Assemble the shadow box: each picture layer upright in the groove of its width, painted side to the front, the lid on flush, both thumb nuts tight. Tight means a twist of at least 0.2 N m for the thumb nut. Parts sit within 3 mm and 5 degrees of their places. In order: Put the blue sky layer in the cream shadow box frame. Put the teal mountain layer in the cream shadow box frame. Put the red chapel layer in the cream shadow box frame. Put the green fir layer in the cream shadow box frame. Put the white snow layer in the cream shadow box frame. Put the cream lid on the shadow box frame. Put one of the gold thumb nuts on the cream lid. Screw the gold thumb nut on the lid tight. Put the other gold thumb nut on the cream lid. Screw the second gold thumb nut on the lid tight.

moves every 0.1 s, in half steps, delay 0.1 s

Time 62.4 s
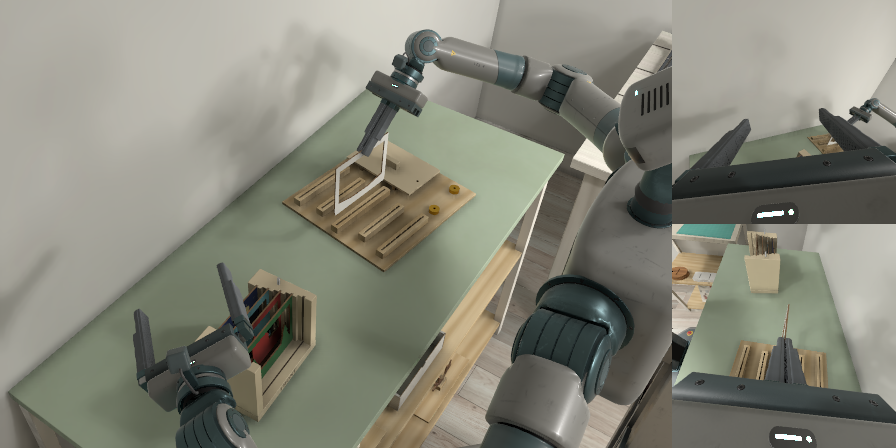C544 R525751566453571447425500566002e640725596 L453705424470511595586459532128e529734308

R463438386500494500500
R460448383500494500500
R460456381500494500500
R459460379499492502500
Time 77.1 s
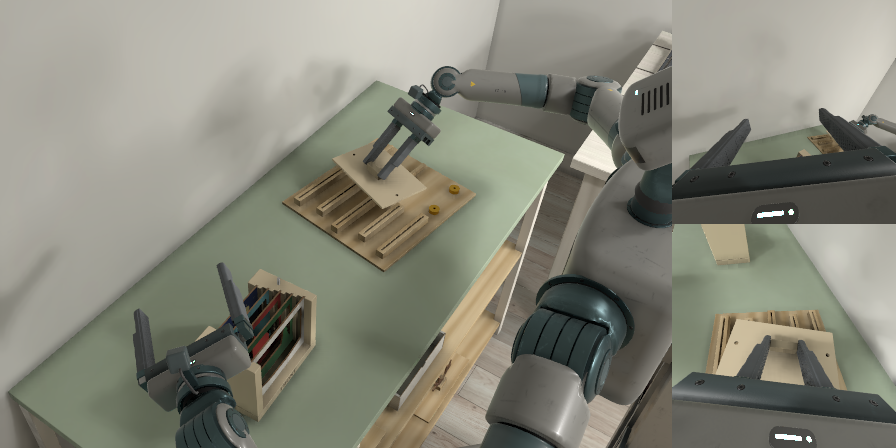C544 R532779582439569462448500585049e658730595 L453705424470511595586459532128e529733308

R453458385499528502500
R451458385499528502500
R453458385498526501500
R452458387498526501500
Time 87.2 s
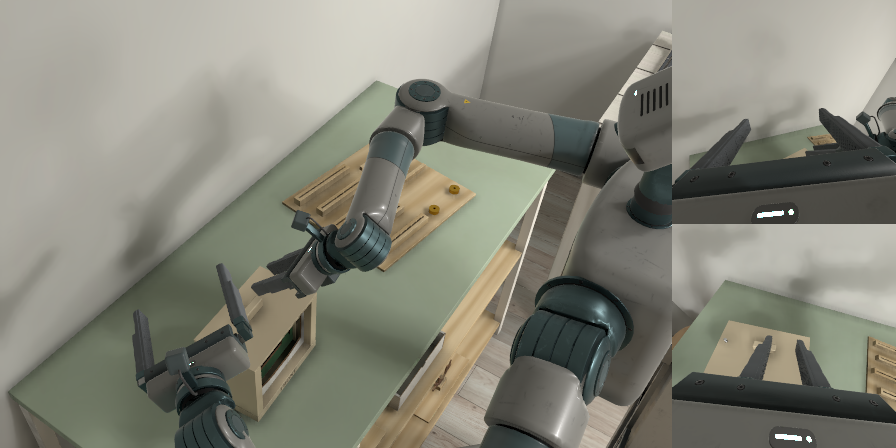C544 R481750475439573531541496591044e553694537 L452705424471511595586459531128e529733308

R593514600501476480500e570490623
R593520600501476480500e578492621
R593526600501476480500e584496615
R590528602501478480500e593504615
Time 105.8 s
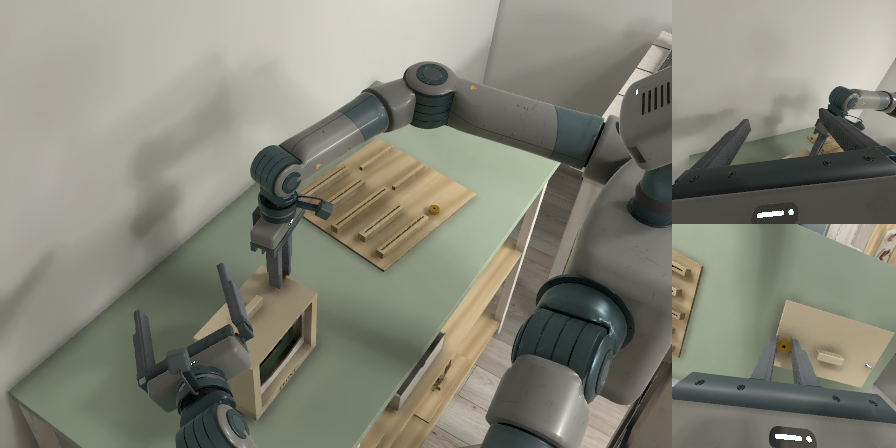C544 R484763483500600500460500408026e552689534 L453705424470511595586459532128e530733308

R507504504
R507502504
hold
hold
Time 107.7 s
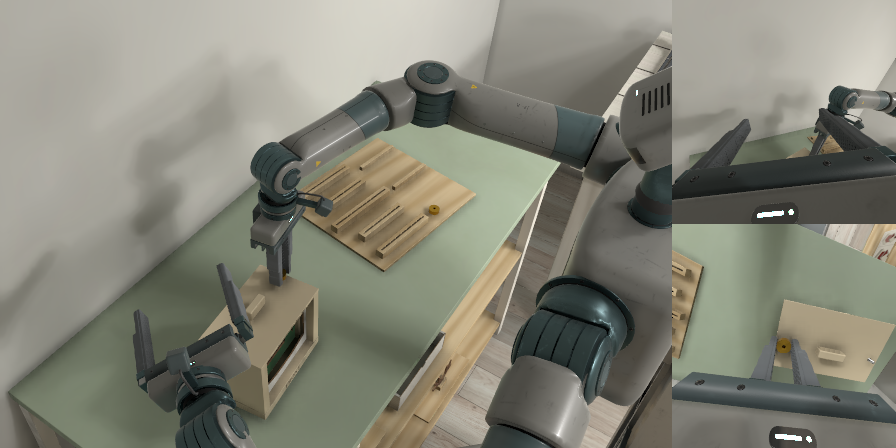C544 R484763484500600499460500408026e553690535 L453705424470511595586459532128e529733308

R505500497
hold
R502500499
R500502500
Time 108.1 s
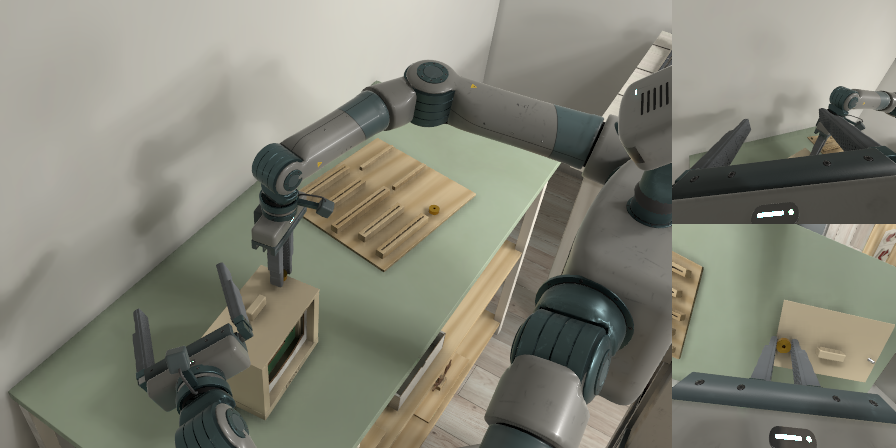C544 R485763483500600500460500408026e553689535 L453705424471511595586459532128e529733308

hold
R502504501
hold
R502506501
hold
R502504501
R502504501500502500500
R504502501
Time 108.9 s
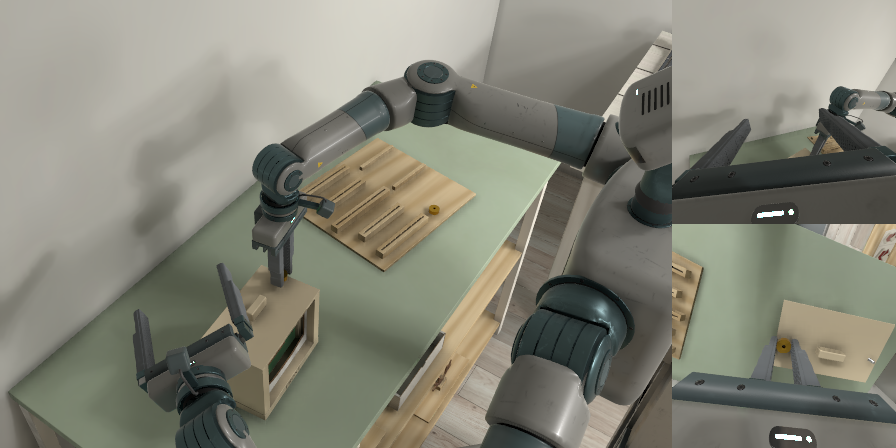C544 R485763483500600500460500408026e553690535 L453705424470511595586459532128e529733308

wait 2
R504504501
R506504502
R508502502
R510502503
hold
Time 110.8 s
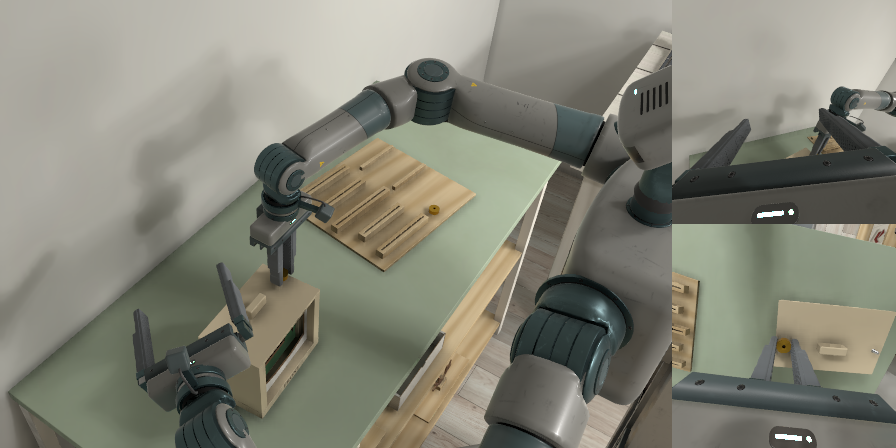C544 R485763484500600500439500421026e553689536 L453705424471511595586459532128e530733308

R503498497498636501500
R502498499498636501500
R502498499498638501500
R502498499498638501500
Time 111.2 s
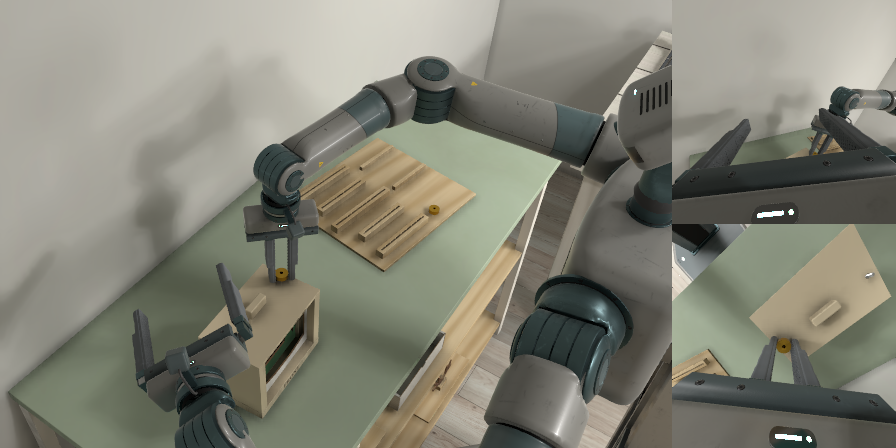C544 R485763484500600501401500490026e553688535 L452705424470511595586459532128e530733308

R502498499498638501500
R502498499499636502500
R502498499499636502500e498486491
R502498499499636502500
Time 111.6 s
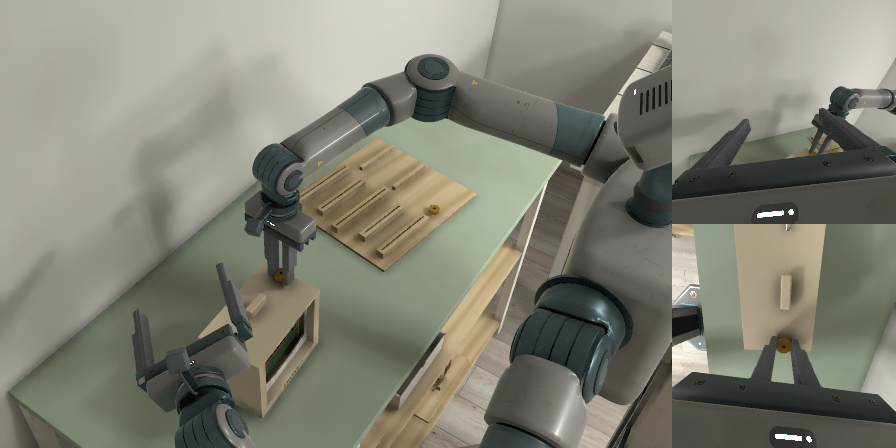C544 R485763484500600501432499574026e553686535 L452705424470511595586459532128e530733308

R502498499499638502500
R504498499499638502500
R504498499499638502500
R504498499499636502500
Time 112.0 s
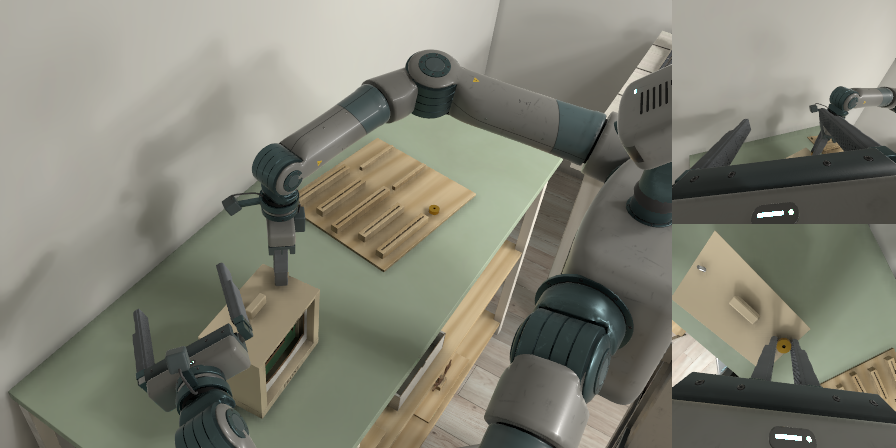C544 R485763484500600501509499600026e553683534 L452705424471511595586459532128e530733308

R504498499498636499500
R504498499498636499500
R505498497498638499500
R505498497498638501500e499480489
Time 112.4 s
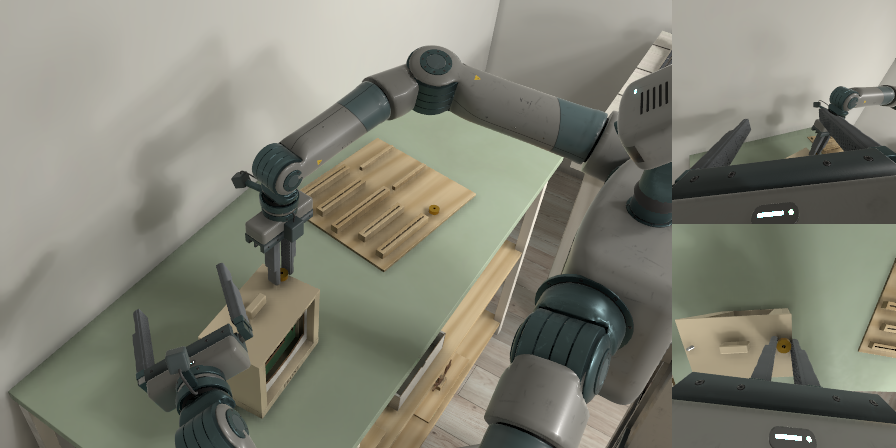C544 R485763485500600501579499561026e553680533 L452705424470511595586459532128e530733308

R505498497498638501500
R505498497498630501500
R505496497499590502500
R503496497499546502500
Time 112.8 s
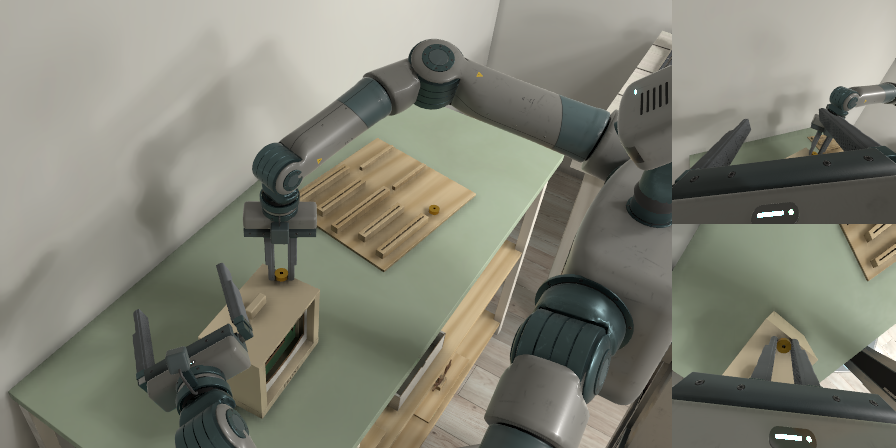C544 R485763485500600501600500494026e553677532 L452705424470511595586459532128e530733308

hold
hold
hold
R504498499500500500500
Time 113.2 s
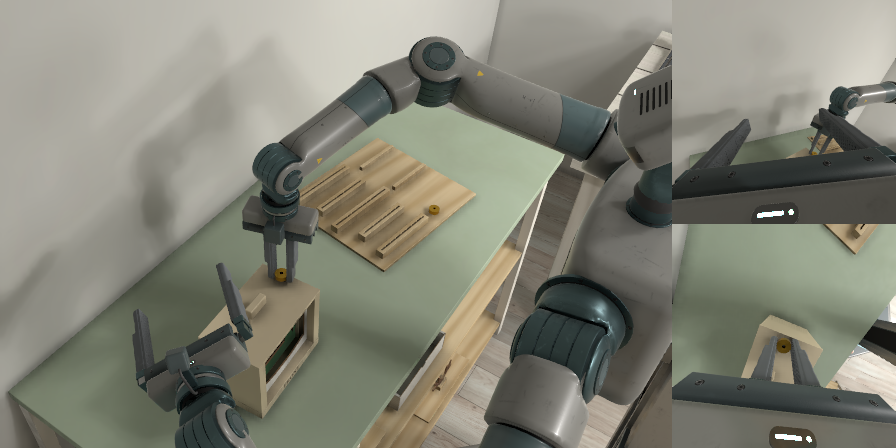C544 R485763485500600501596500473026e553676532 L452705424470511595586459532128e530733308

hold
hold
hold
R504498499500498500510
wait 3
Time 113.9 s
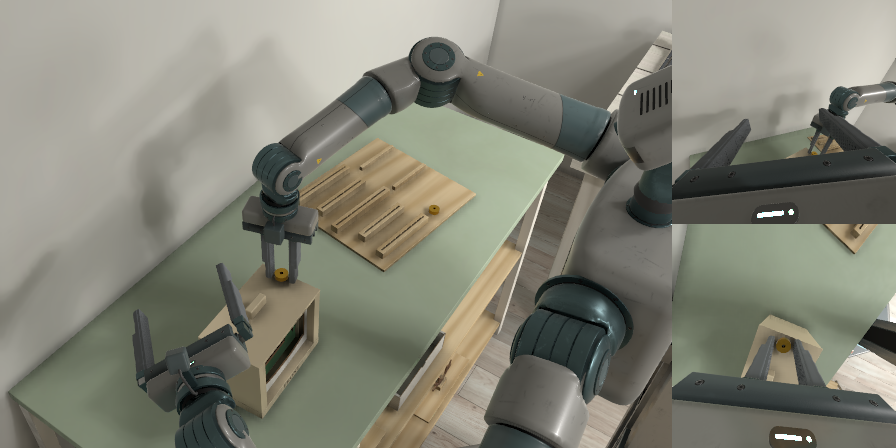C544 R485763484501600501596500474036e553676532 L452705424470511595586459532128e530733308

R501498502
R502498501499488502500
R501498496499470502500
R502496494499436502500
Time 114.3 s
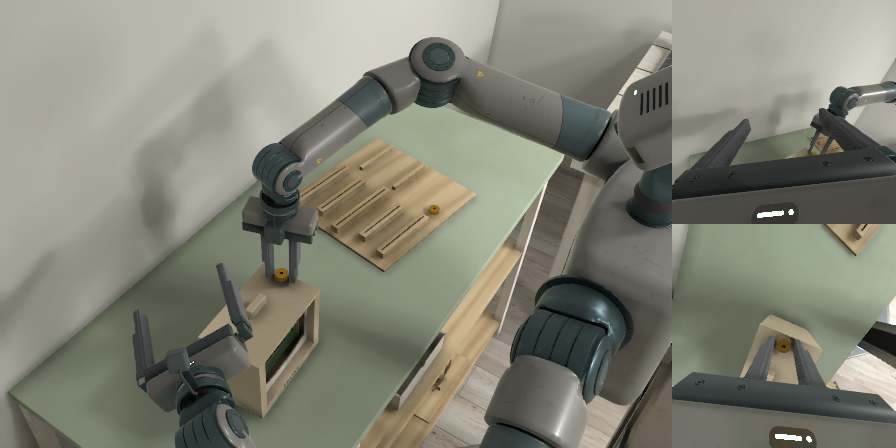C544 R485763484500600501598500480036e553676532 L452705424470511595586459532128e529733308

R503498497500402500500
R504498499500378500500
R502498501500368500500
R504498501500366500500
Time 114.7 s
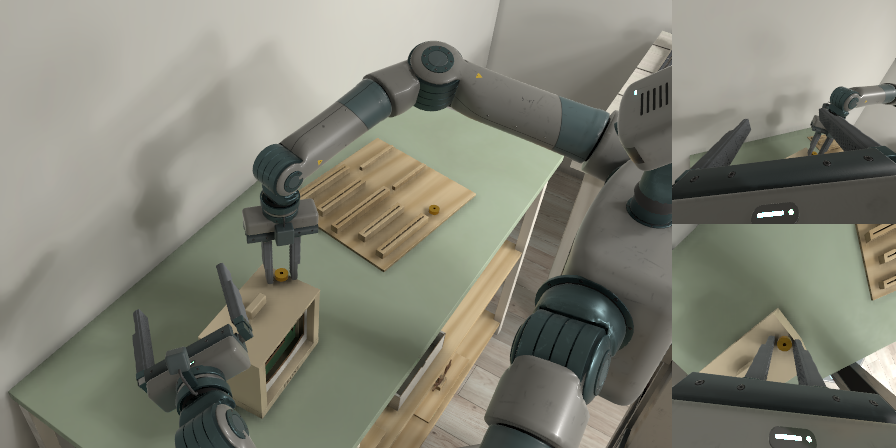C544 R485763484500600500590500544036e553679533 L452705424470511595586459532128e529733308

R502498501500364500500
R504498501502364501500
R502498501502364501500
R504498501500366500500
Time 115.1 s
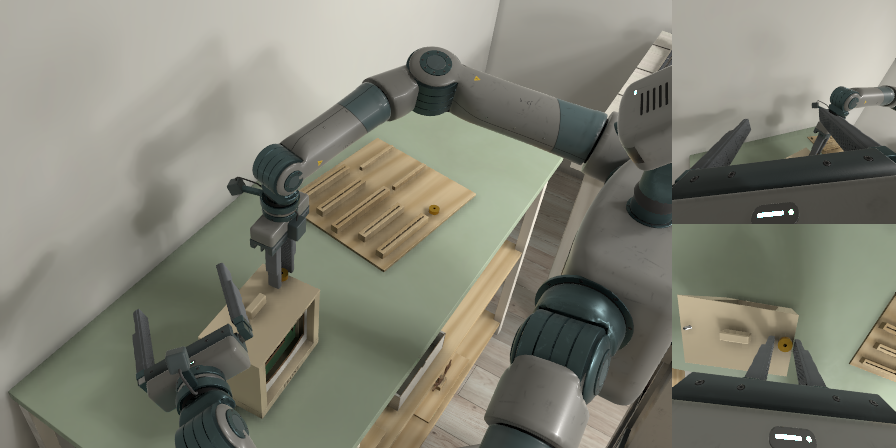C544 R485763484500600501538499592036e553682534 L452705424470511595586459532128e529733308

R502498501500366500500
R503498503500364500500
R504498501500364500500
R504498501500364500500
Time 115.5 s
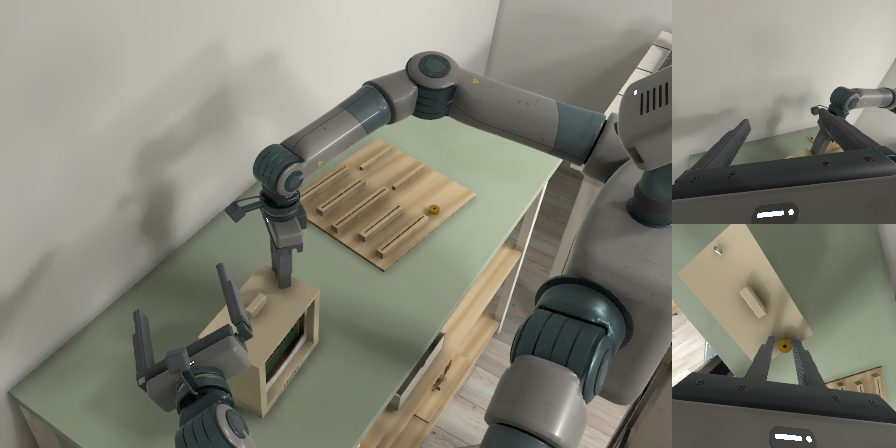C544 R485763484500600500450499586036e553685535 L452705424470511595586459532128e529733308

R502498499500364500500
R502498499502364501500
R502498501502364501500
R504498501500366500500
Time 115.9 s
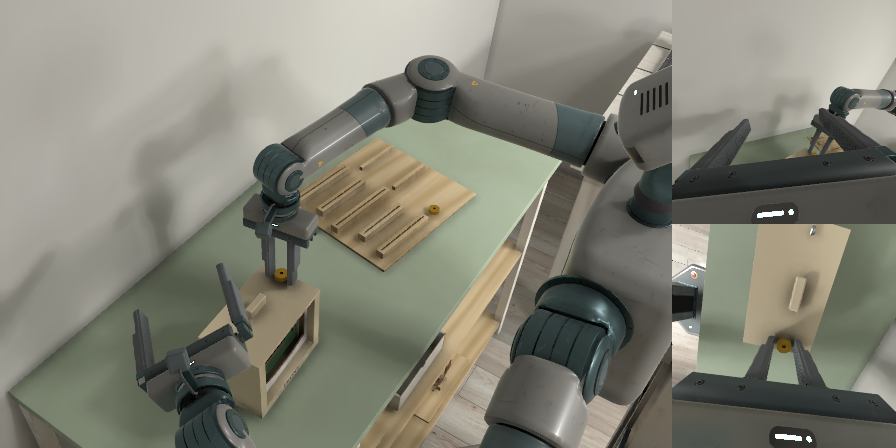C544 R485763484499600500405499532036e553687535 L452705424470511595586459532128e529733308

R504498501500366500500
R504498501500364500500
R504498501502364501500
R504498501502364501500
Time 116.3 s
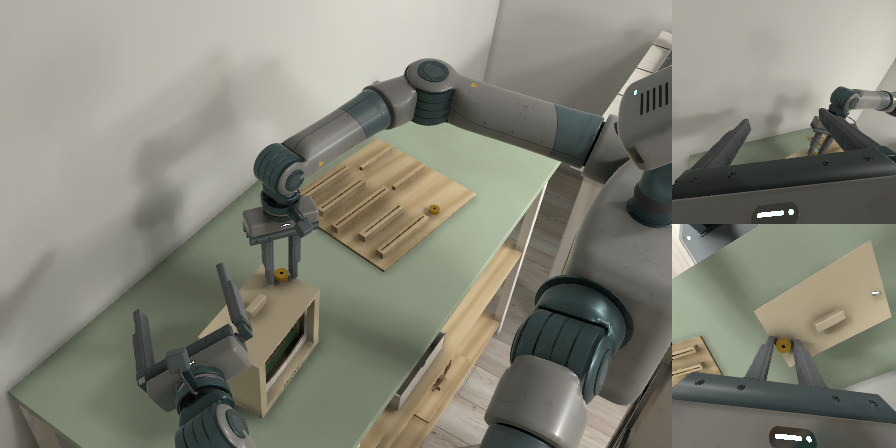C544 R485763484499600500417499444036e553690536 L452705424470511595586459532128e529733308

R502498499500364500500
R502498499500364500500
R502498501500366500500
R504498501502386501500
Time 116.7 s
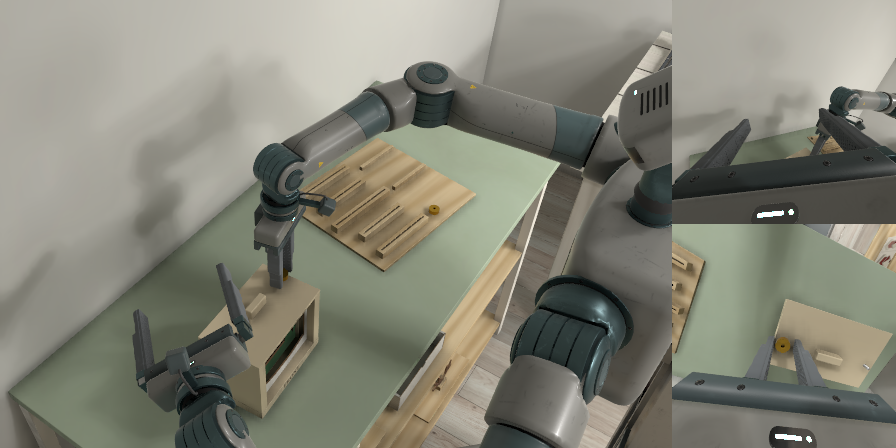C544 R485763484500600500475499403036e553691536 L452705424470511595586459532128e529733308

R504498501502414501500
R504498501502448501500
R504498499500474500500
hold
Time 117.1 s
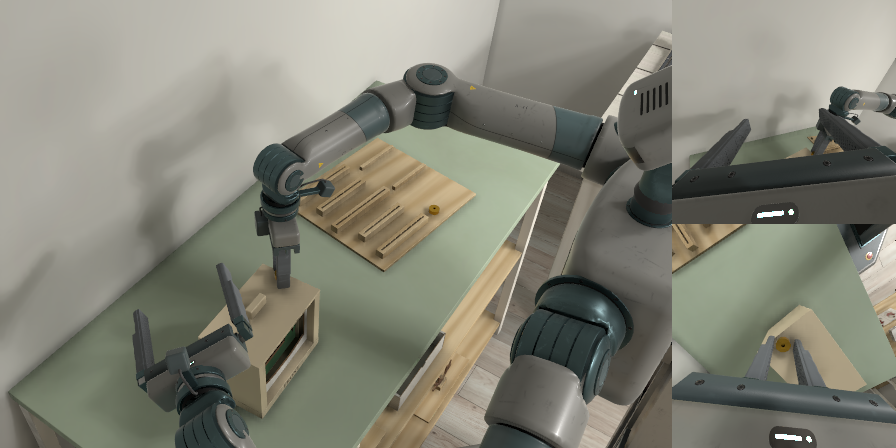C544 R485763484500600500524500403036e553692536 L452705424470511595586459532128e529733308

R502496501500498500464
hold
hold
hold
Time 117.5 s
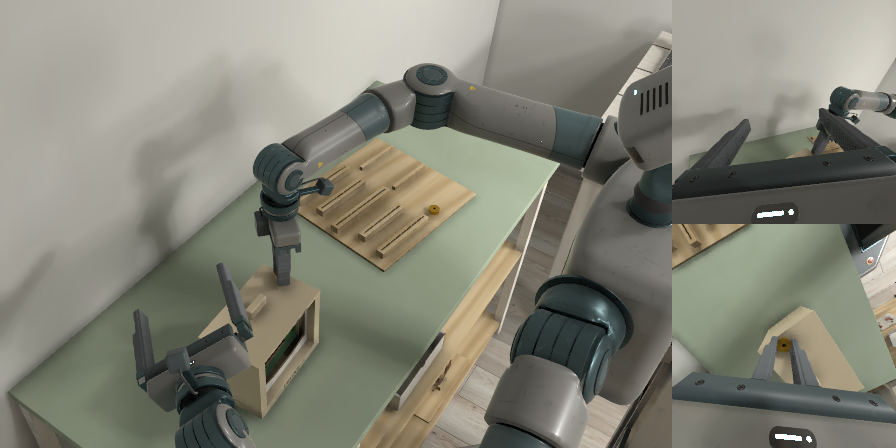C544 R485763484500600500526500403024e553692536 L452705424471511595586459532128e529733308

R502498499500504500500
R502498499500536500500e498496493
R502498499499580502500
R502498499498614501500
R502498499498630501500
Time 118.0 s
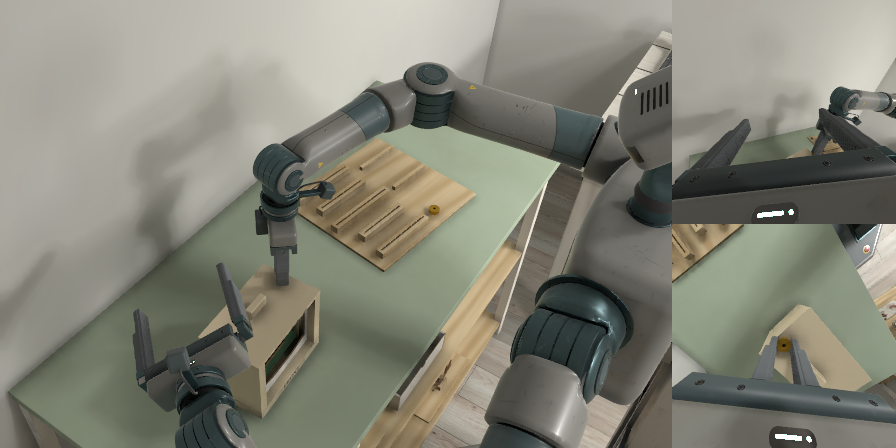C544 R485763484500600500498500400024e553690536 L453705424471511595586459532128e530733308

R502498499498634501500
R502498499498634501500
R502498499498632501500
R502498499498632501500e496490493
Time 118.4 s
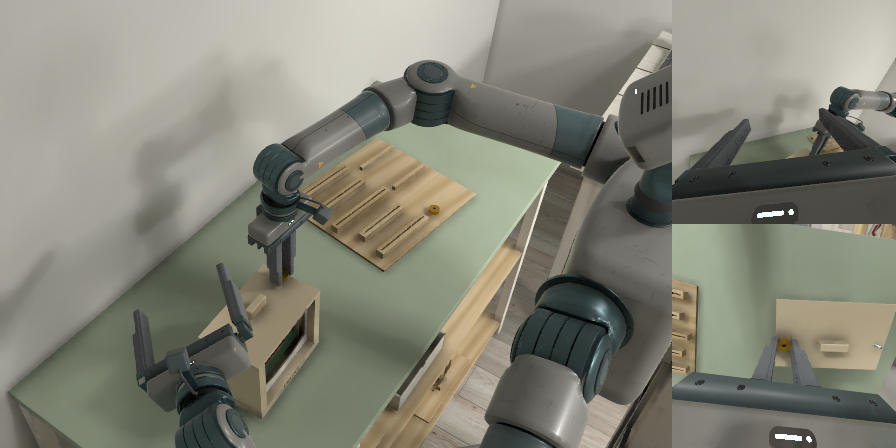C544 R485763484500600500434500425024e553690536 L452705424470511595586459532128e530733308

R501498498498632501500
R501498498499634502500
R501498498499634502500
R501498498499634502500
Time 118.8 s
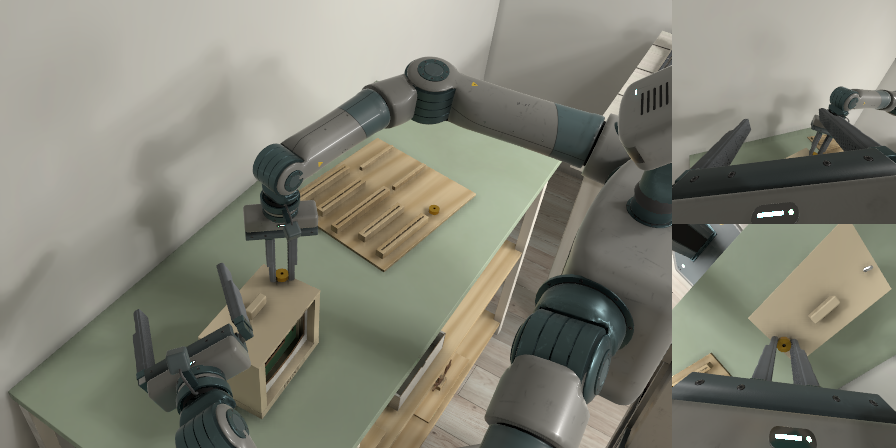C544 R485763484500600501400500495024e553688535 L453705424470511595586459532128e529733308

R501498498499632504500
R501498498499632504500
R501498498499634504500
R501498498499634502500
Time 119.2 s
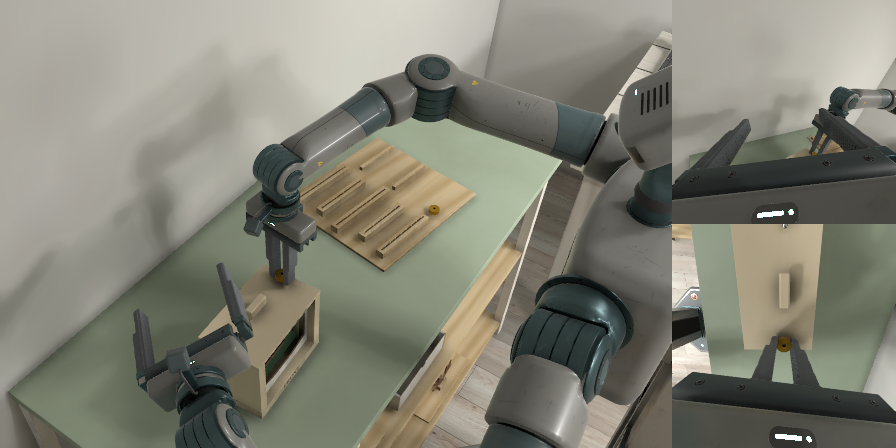C544 R485763484500600501427500569024e553686535 L453705424471511595586459532128e529733308

R501498498499634502500
R501498498499632502500
R501498498499632502500
R501498498499634502500e497482489
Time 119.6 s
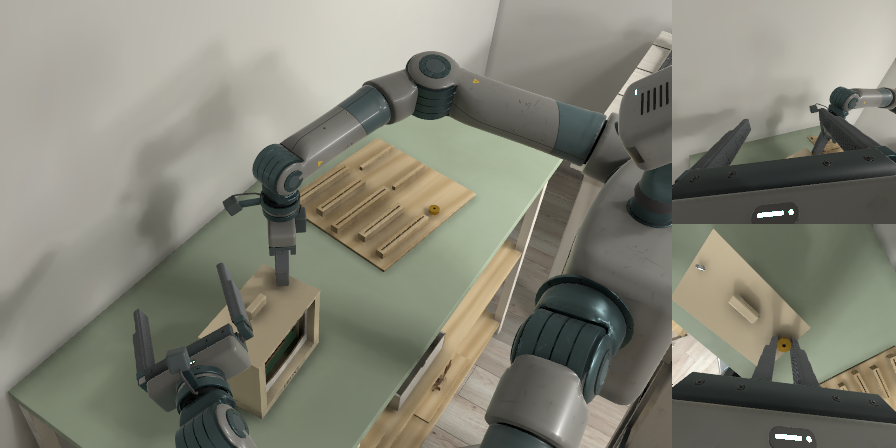C544 R485764484501600500509500600024e553684534 L453705424470511595586459532128e529733308

R501498498499634502500
R500498500501634502500
R500498500501632502500
R500498500499632502500
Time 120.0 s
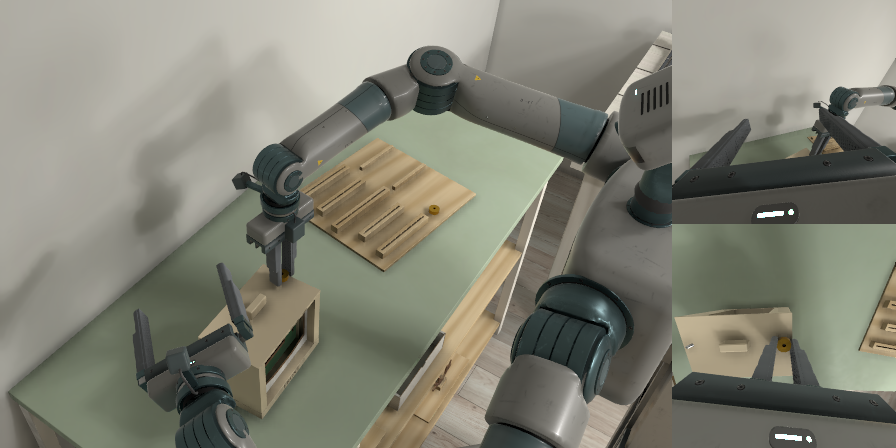C544 R485764484500600500578500562024e553680533 L453705424470511595586459532128e529733308

R500498500499634502500
R500498500500632500500
R502498501500598500500
R502496499499554502500
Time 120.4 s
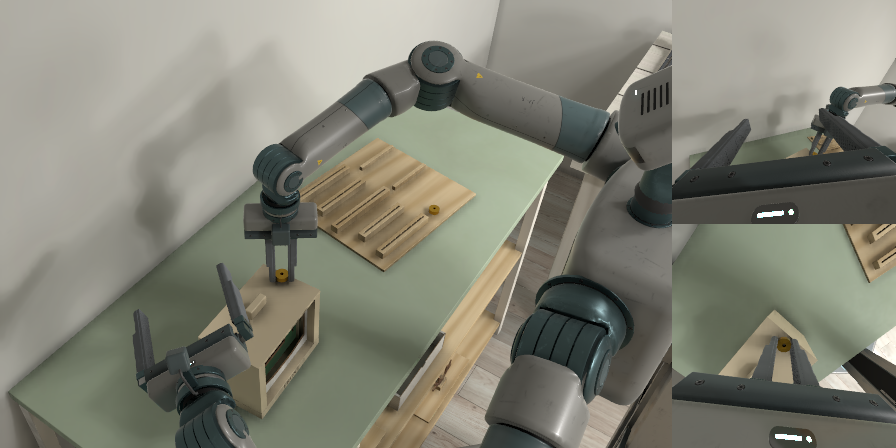C544 R485764484500600500600500497024e553678532 L453705424470511595586459532128e529733308

hold
hold
hold
R502496501500498500512
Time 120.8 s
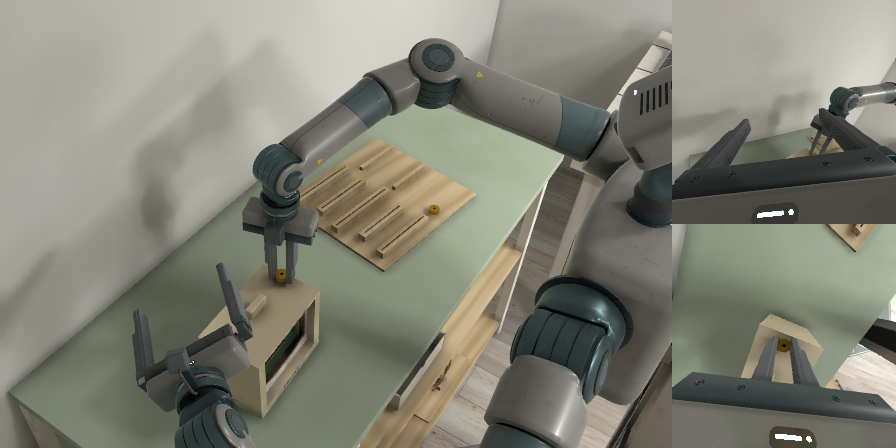C544 R485764484500600500596500473024e553677532 L452705424470511595586459532128e529733308

hold
R502498501
hold
R504500501499498502500
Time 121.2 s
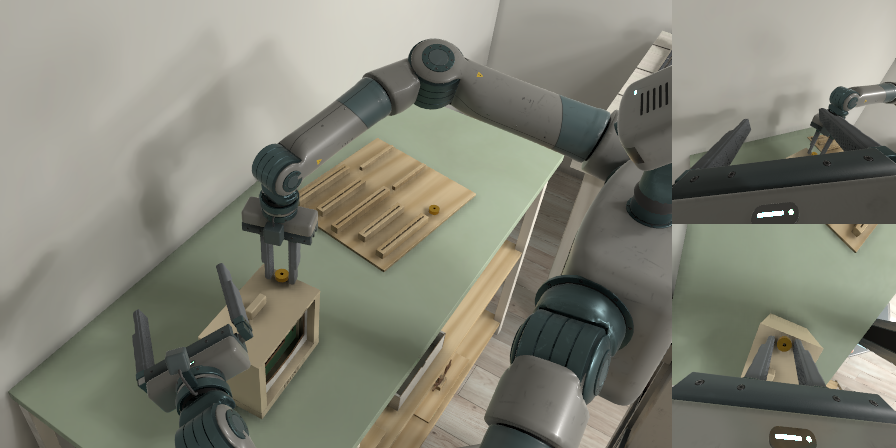C544 R485763484500600500597500474036e553677532 L452705424470511595586459532128e530733308

R504498501499464502500
R504498501500418500500
R504498501500382500500
R502498501502366501500
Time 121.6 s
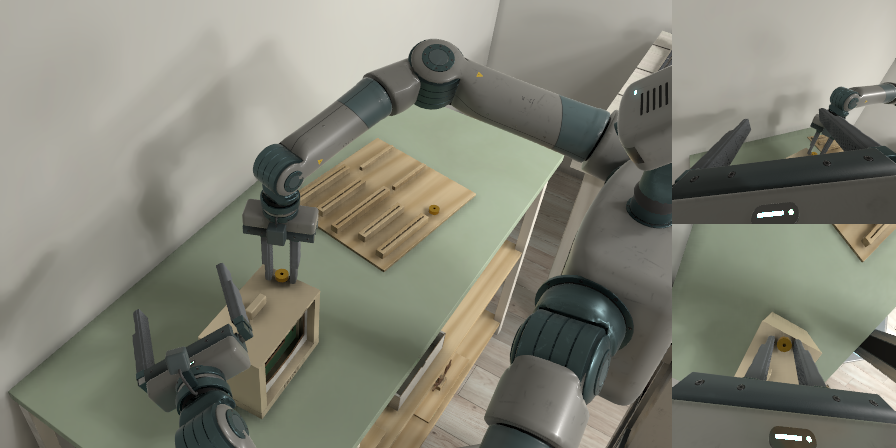C544 R485764484500600500600500502036e553679533 L453705424470511595586459532128e529733308

R502498501502362501500
R502498501502362501500
R504498501500362500500
R504498501500362500500
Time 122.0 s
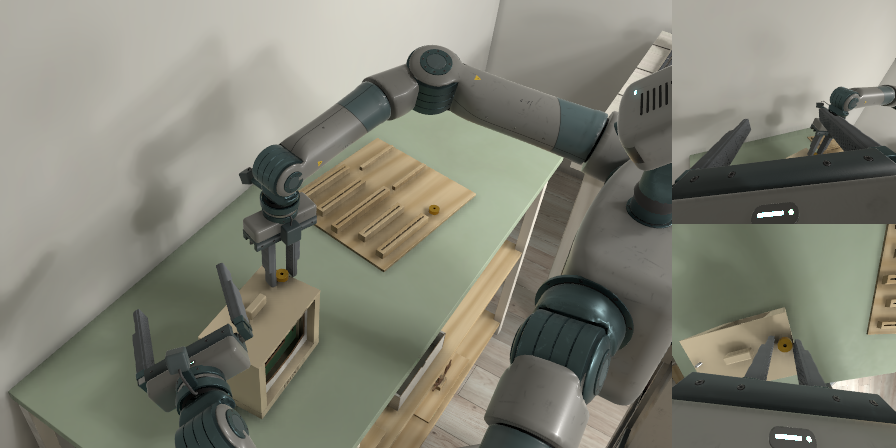C544 R485764484500600501566499575036e553682534 L452705424470511595586459532128e529733308

R504498501500362500500
R502498501500362500500
R502498501502364501500
R504498501500364500500
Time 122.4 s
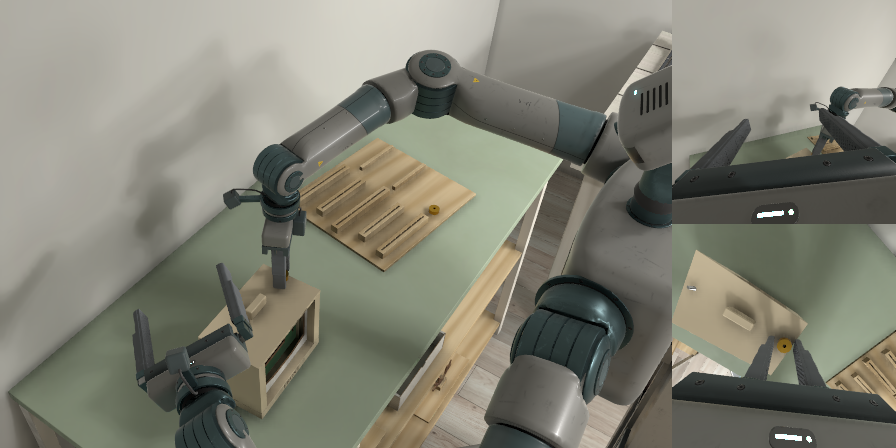C544 R485764484500600501488499599036e553685535 L452705424470511595586459532128e529733308

R504498501500362500500
R504498501500362500500
R502498499502362501500
R502498499502362501500
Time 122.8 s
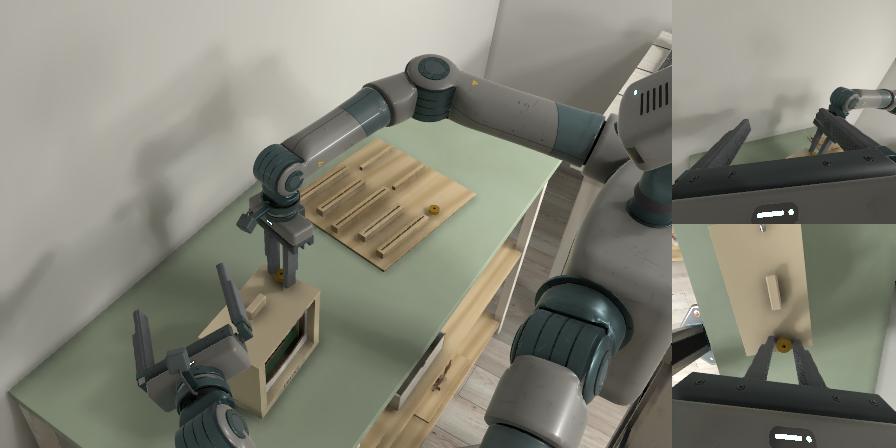C544 R485764484500600500419499559036e553687536 L452705424470511595586459532128e529733308

R504498499500362500500
R504498501500362500500
R504498501500362500500
R502498501502362501500
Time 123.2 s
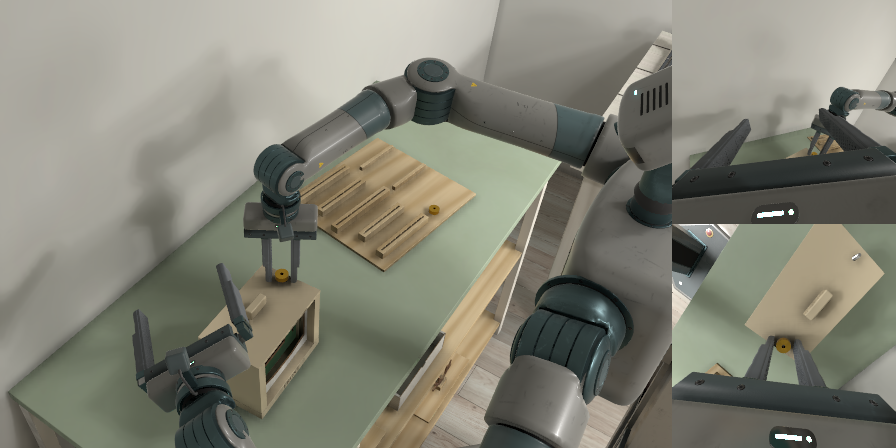C544 R485764484499600500401499489036e553689536 L452705424470511595586459532128e529733308

R502498501502362501500
R502498501500362500500
R504498499500362500500
R504498501500364500500
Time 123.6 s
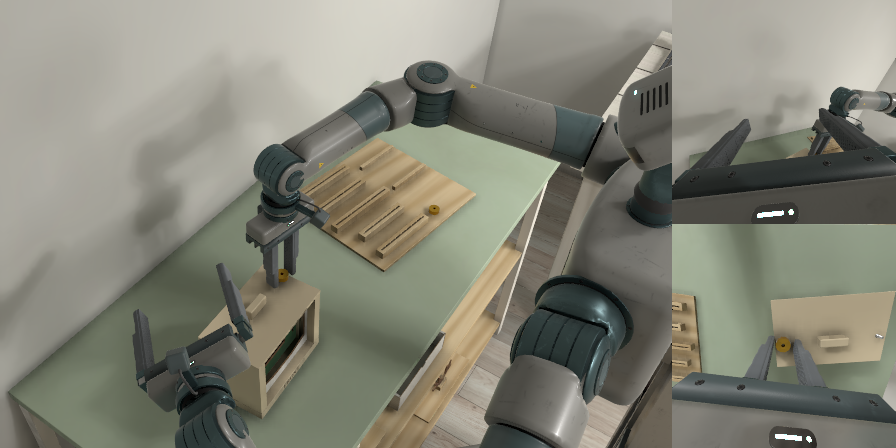C544 R485764484499600500450499413036e553691536 L452705424470511595586459532128e529733308

R504498501502380501500
R504498501502402501500
R504498501502436501500
R504496499500466500500
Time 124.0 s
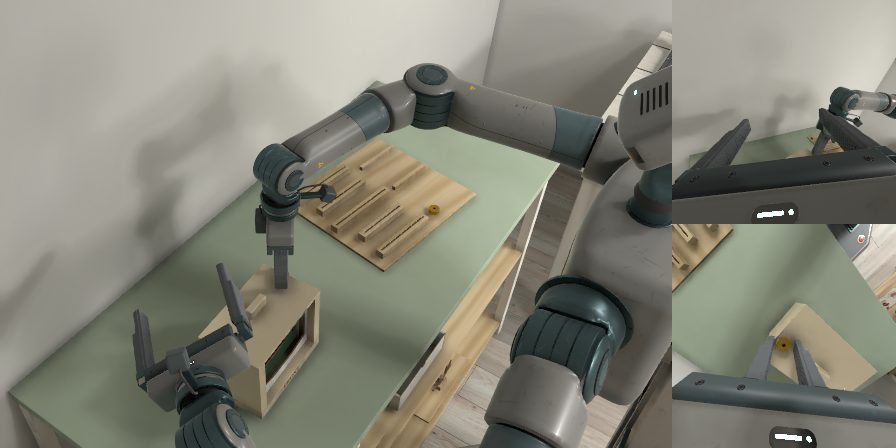C544 R485764484500600500517500401036e553692536 L452705424470511595586459532128e529733308

R502496501
R502498501500498500464
R502498501
hold
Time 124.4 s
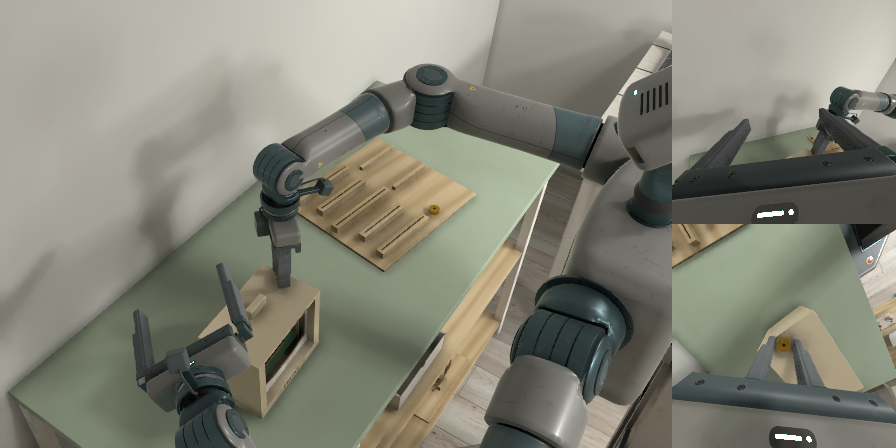C544 R485763484500600500526500403026e553692536 L452705424470511595586459532128e529733308

hold
R504498499500504500500
R504498499500536500500e498492493
R504498499500580500500
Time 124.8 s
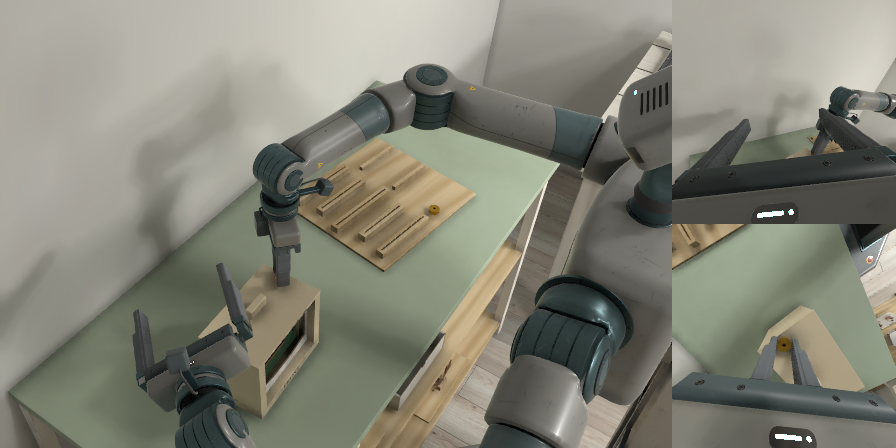C544 R485763484500600500520500402025e553691536 L452705424470511595586459532128e529733308

R502498499500614500500
R502498499500628500500
R502498499499632502500
R502498499499632502500
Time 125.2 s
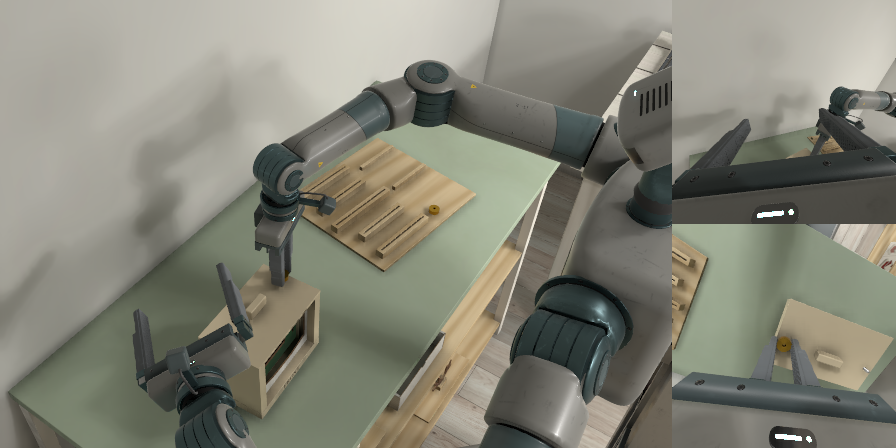C544 R485763484500600500459500409025e553690536 L453705424471511595586459532128e529733308

R502498499498634501500
R502498499498634501500
R502498499498634501500
R503498497498632501500
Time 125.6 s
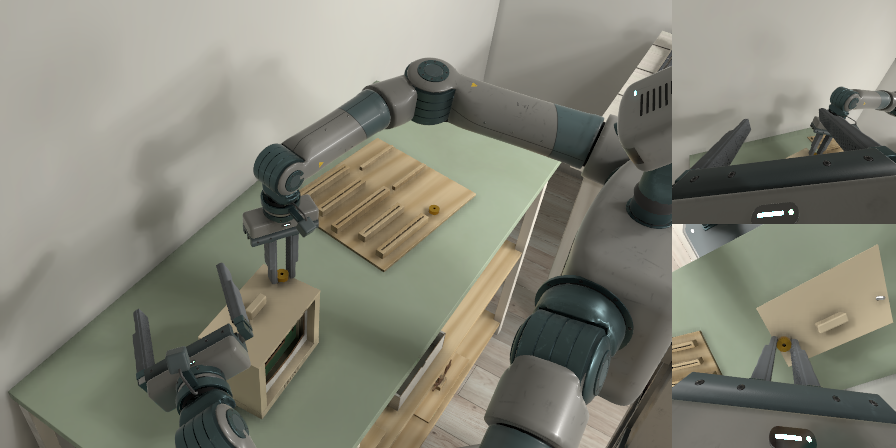C544 R485763484500600501403500476025e553688536 L453705424470511595586459532128e529733308

R501498496498632501500
R501498496499634502500
R501498498499634502500
R501498498499634502500
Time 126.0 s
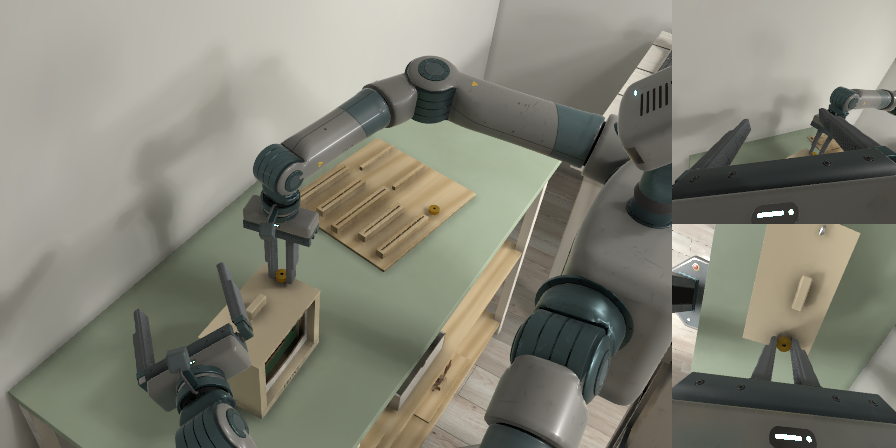C544 R485764484500600501415500553025e553687535 L453705424471511595586459532128e529733308

R501498498499634504500
R501498498499634504500
R501498498499632502500
R501498498499632502500e495486488
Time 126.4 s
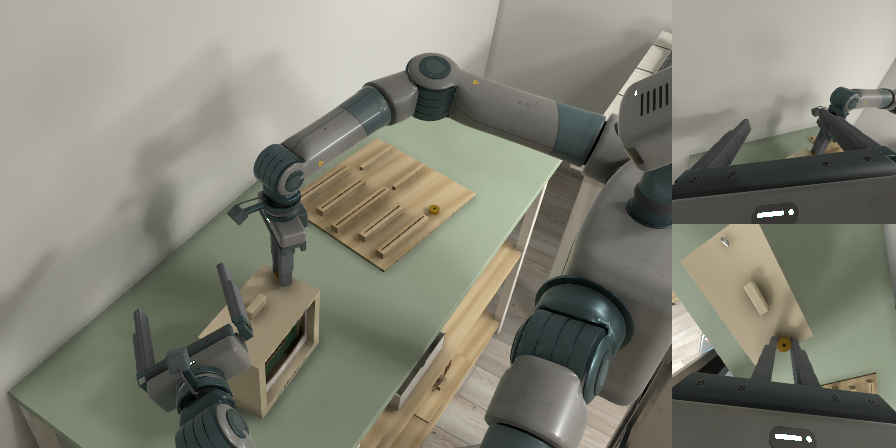C544 R485764484500600500470500595025e553686535 L453705424470511595586459532128e529733308

R498498499499634502500
R500498500499634502500
R500498500499634502500
R500498500499634502500
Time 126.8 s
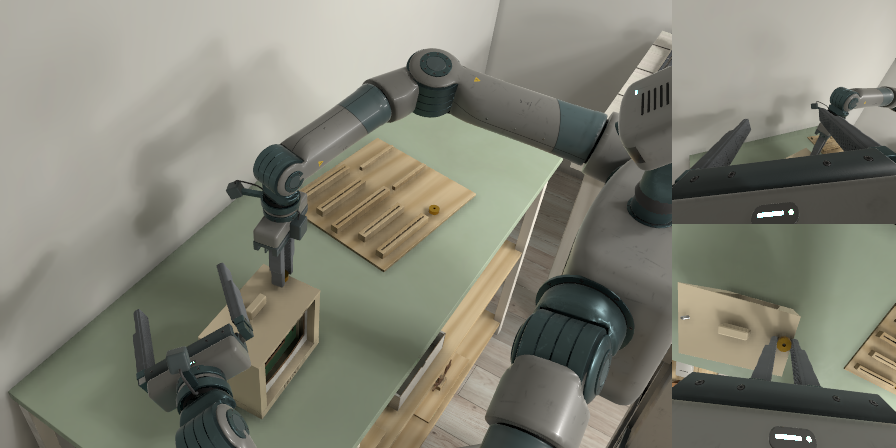C544 R485764484500600500548499588025e553683534 L453705424470511595586459532128e529733308

R500498500499634502500
R500498500499634502500
R500498500499632502500
R500498500499630502500
